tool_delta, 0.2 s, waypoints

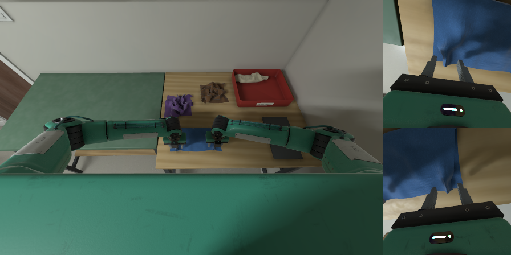R 128 777 333, 1 100 0, 100 -1 1, 50. L -85 780 329, -1 100 0, 100 1 1, 50. Base. Head 0 60. Camera 816, 0 87 50, 100 0 0

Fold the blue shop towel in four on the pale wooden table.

R500499492 L500500491 B500500500 E500500
